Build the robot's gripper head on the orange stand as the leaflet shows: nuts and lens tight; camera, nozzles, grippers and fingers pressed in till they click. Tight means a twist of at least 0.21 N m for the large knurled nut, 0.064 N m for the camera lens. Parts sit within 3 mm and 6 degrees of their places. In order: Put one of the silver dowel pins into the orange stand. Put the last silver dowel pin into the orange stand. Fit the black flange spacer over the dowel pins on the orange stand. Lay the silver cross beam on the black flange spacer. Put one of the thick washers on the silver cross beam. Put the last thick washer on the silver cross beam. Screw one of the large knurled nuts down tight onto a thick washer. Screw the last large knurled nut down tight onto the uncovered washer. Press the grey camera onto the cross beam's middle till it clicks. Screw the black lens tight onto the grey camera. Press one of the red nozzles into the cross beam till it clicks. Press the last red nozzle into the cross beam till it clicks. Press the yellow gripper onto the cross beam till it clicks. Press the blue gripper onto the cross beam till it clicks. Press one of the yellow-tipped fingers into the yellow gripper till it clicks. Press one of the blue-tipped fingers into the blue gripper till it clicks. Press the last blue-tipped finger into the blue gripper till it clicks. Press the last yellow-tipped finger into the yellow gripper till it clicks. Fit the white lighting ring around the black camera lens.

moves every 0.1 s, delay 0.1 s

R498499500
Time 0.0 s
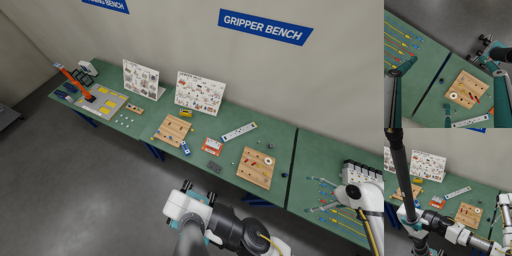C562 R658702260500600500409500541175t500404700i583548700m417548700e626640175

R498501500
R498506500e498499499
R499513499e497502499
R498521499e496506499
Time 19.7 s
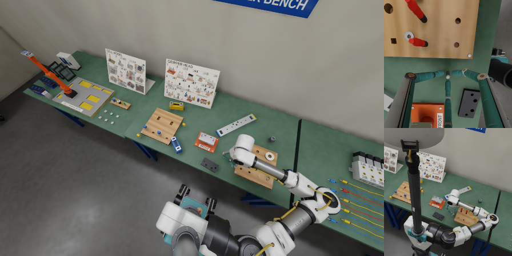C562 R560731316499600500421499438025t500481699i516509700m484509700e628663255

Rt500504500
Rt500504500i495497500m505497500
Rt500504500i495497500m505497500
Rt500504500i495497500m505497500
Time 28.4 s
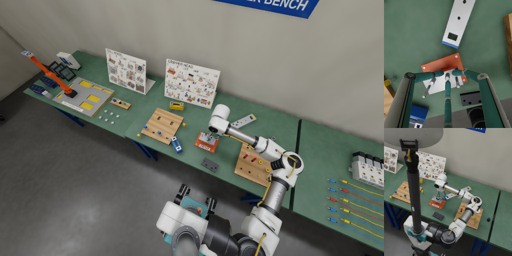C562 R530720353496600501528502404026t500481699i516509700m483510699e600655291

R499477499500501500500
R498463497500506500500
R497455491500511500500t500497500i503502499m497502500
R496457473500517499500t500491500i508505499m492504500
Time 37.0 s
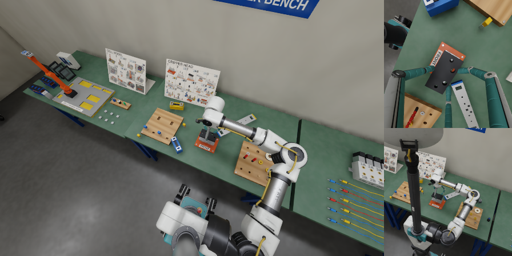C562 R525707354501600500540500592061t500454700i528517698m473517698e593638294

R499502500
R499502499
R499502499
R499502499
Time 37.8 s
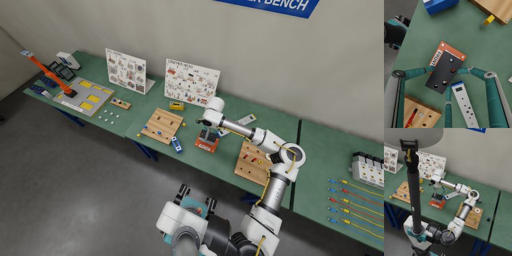C562 R525710355501600499540501592061t500454700i528517698m473517698e593640295

R498505499
R498505500
R499505499
R499506499
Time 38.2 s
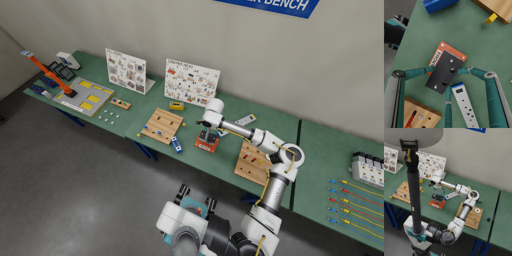C562 R525713354501600499540501592061t500454700i528517698m473517698e593641295

R499506499
R499506500
R499506500
R499506499
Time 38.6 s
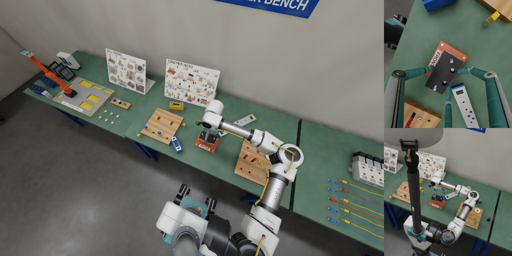C562 R525715354501600499540501592061t500454700i528517698m473517698e594643295

R498506499
R498505499
R498505500
R499505500
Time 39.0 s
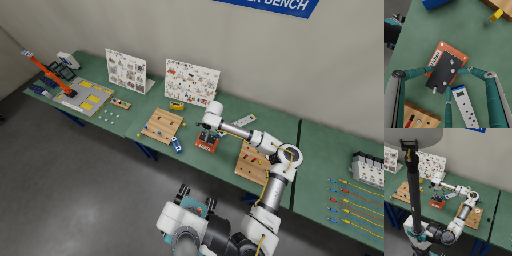C562 R525718354501600499540501592061t500454700i528517698m473517698e594644295

R499504499
R499503499
hold
R499501499
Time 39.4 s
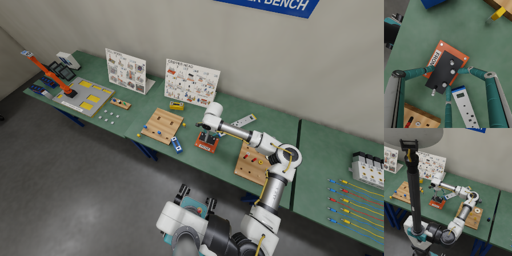C562 R525720354501600499540501592061t500454700i528517698m473517698e594645295

hold
hold
R499499500
hold
hold
hold
Rt500523496i496485498m504484498
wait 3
Rt500517498i496492499m504492499
Rt500505500i499497500m501497500
Rt500499500i501500500m499500500
Rt500498500i501500500
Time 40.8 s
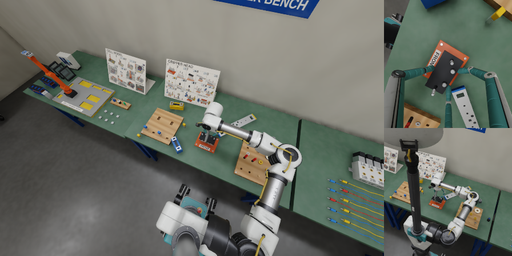C562 R525720355501600499540501592063t500453700i529518699m473518699e594645295

Rt500498500i502500500m498500500
Rt500498500i503501500m497501500
Rt500495500i509504500m491504500
Rt500490500i516508501m482509501
Rt500493500m485507501
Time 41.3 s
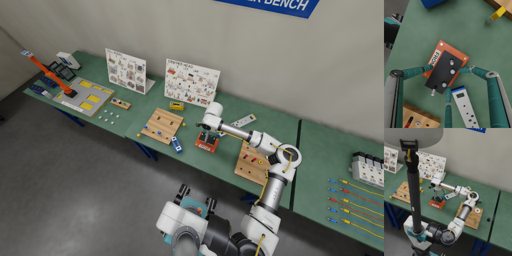C562 R525720355501600499540501592076t500447700i535521699m467521699e594645295

Rt500499500
Rt500503500
Rt500504500
Rt500503500
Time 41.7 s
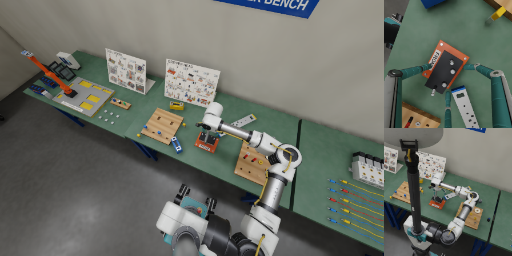C562 R525720355501600499540501592095t500444700i546527700m455527700e594645295

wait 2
R499488499
R500476500500498500500
R509463506501493500500
R522459513500486500500
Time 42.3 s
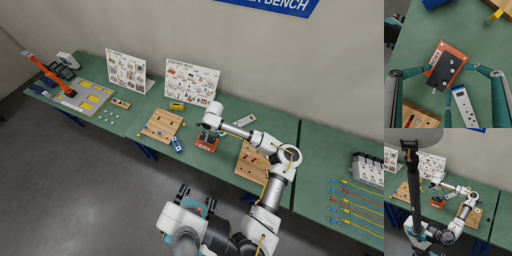C562 R525716355501600499539501592093t500447700i546527700m455527700e594644295

R540466524500481500500
R553479532500477500500
R561495537500476500500e508502495
R565506539500475500500
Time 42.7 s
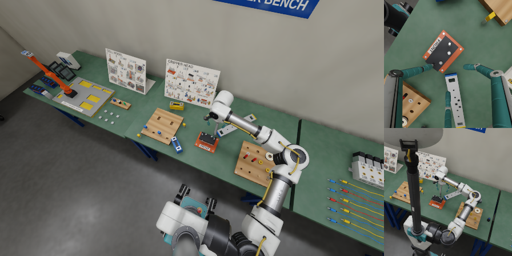C562 R538705362501600499519501598093t500447700i546527700m455527700e596639293

R563515538501475500500
R559521536501476499500
R553526532501478499500
R547529528501479499500
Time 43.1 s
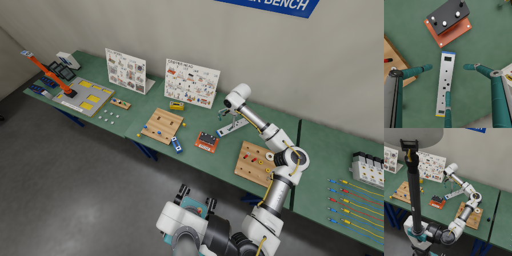C562 R558708374500600499493501600093t500447700i546527700m455527700e597643292

R539530523501482499500e490515507
R532530519501484499500
R523529514501486499500
R516528510501488499500
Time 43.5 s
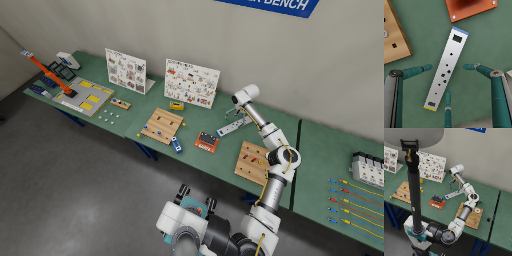C562 R576720385500600499466501594093t500447700i546527700m455527700e594649295

R510524506501491499500
R504519503501494500500
R501511501
hold
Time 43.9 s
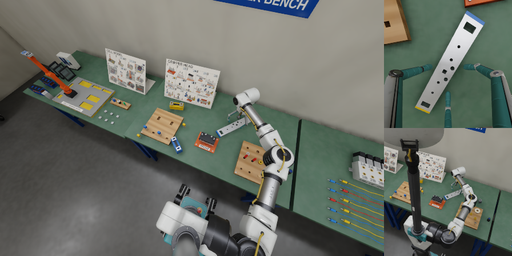C562 R580729388500600500455500590093t500447700i546527700m455527700e591654296

hold
hold
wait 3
R499498498
hold
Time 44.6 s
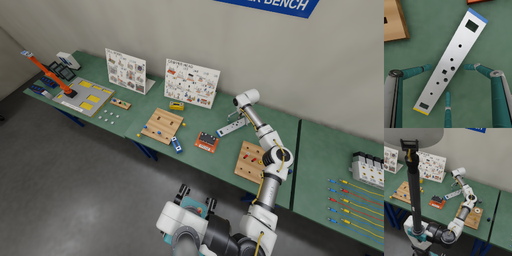C562 R581731389500600500454500589093t500447700i546527700m455527700e591655296

hold
R498498499
hold
hold
R499504499
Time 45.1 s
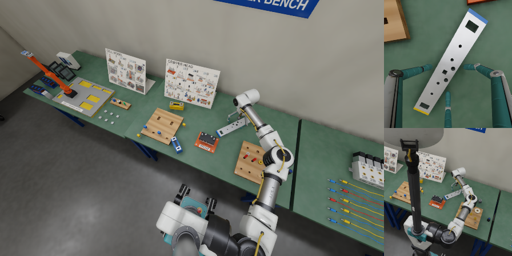C562 R581731388500600500454500589093t500447700i546527700m455527700e592655296

R499509499
R499512499
R499511499
R499509499
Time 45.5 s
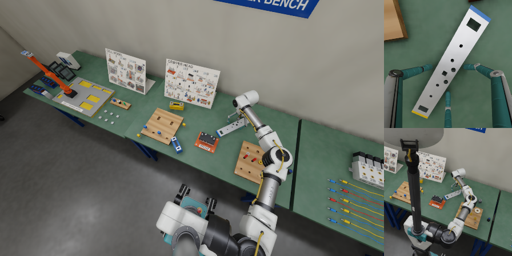C562 R581733388500600500454500589093t500447700i546527700m455527700e592656296

R499508499t500503500i498498500m502498500
Rt500505500i496497500m504497500
Rt500505500
Rt500505500i496498500m504498500
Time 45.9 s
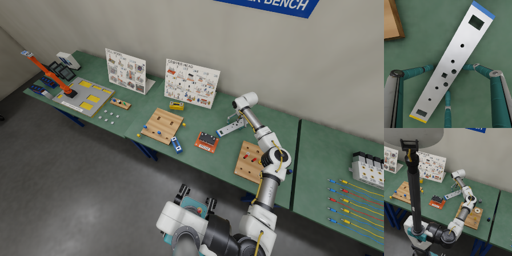C562 R581737388500600500454500589088t500450700i544525700m456525700e591658296

Rt500505500i496498500m504498500
Rt500505500i496498500m504498500
Rt500505500i496498500m504497500
Rt500500499i496497500m504497500
Ri496497500m500500499
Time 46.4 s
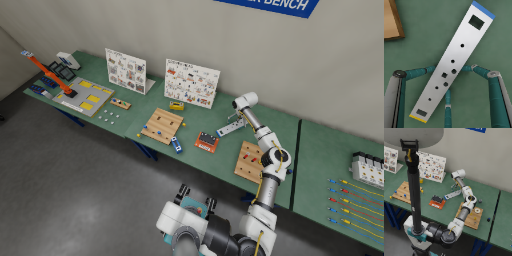C562 R581737388500600500454500589075t500455699i537522700m462522700e591658296

Ri496497500m499500500
Rt500500501i496497500
Ri496497499
R499499499i496497500
Ri496496500
Rt500505499i494495499m506496499
Rt500517497i481488495m520488496
Rt500527494i468480490m532481491
Rt500530493i469478489m530480491
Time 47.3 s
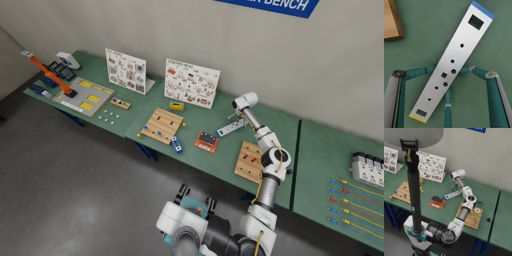C562 R581737389500600500454500589067t500456699i530521699m467521699e591658296

Rt500536491i476475490m522478492
Rt500533492i485474492m513476494
Rt500533493i487472492m511475494
Ri488471493
Rm510474495
Ri489471493m509474495
R499497498i490470492m508474494
R499491498i491470493m507474494
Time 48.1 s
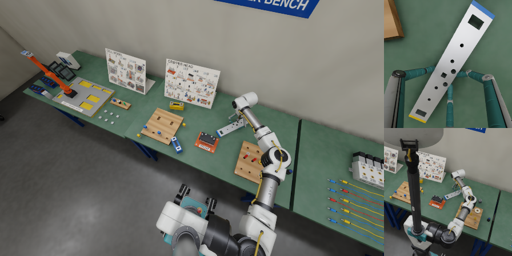C562 R581737388500600500454500589052t500456699i517519697m480519697e591658296

R498483498500502500500i492470493m506474494
R496472497500505500500i493471493m505475495e501485499
R491463495500509499500i495471494m504476495e501480499
R484457490500512499500e504479498
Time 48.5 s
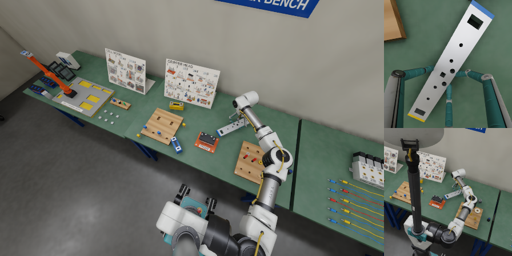C562 R581733388500600500456500590052t500454699i517516697m479516698e592656295

R477456486500515500500t500537492i495472494m504475495e506481497
R468457480499517500500e508481493
R460460475499519500500e507482494
R454463472499520500500e506483494
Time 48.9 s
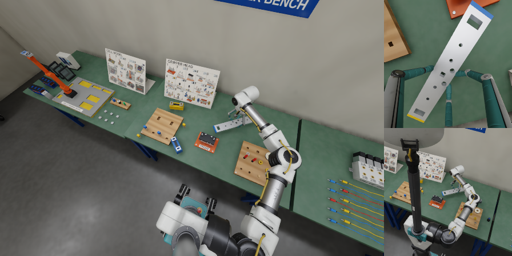C562 R575721385500600501470499595052t500453699i518516698m479515698e596649293

R451468470499521500500e504485495
R450473469499520500500e501487498
R451478470499519500500e499489499
R454481472499518500500e498489499
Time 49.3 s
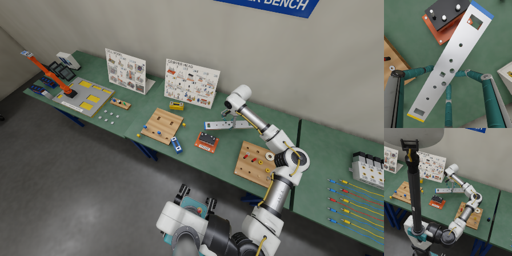C562 R557709374501600501497499600052t500453699i517515698m478515698e598643291

R457485473499517500500e496490501
R460488475499516501500
R462490477499514501500
R465491479499513500500
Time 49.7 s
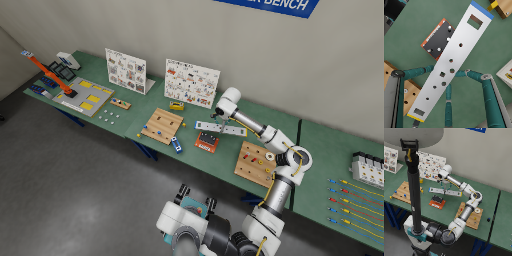C562 R542704364501600501519499598052t500453699i517515698m478515698e598639291

R467493480499512500500
R471495482499511500500
R475497484500509500500
R480500487500507500500
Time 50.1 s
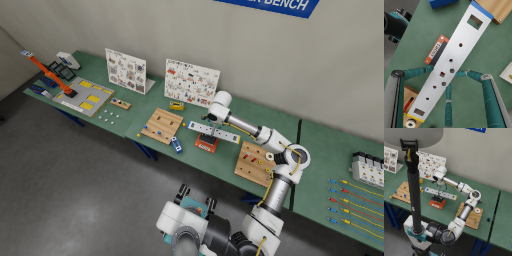C562 R531703357501600500534500594052t500453699i517515698m478515698e595638293

R484503490
R490506494499502501500
R495507497
R498505499
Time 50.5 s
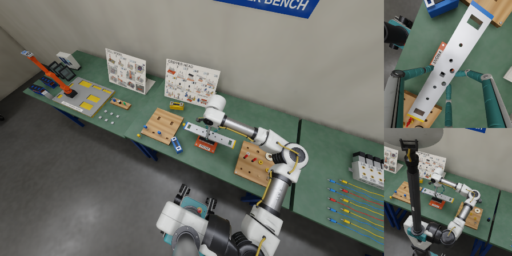C562 R525704354501600500540499592052t500453699i517515698m478515698e594638294

hold
hold
hold
hold
R499497501500499500500
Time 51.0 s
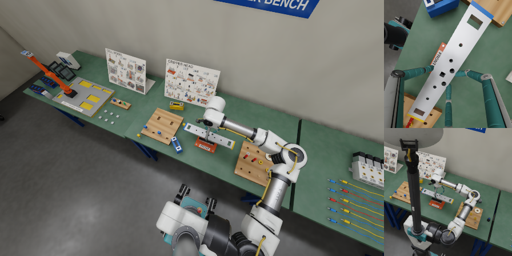C562 R525707354500600500540500592052t500453699i517515698m478515698e594639294

R500499502
R500500502501499500500
R499501501
R499500500
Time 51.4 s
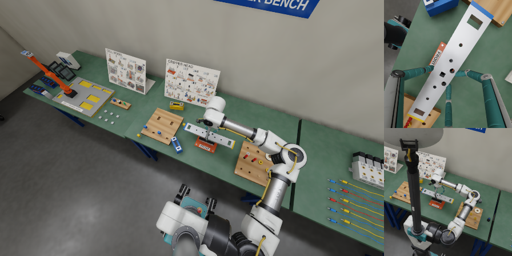C562 R525707354500600501539499592052t500453699i517515698m478515698e594640294

R498500499
R498499499
R499500499
R499500499
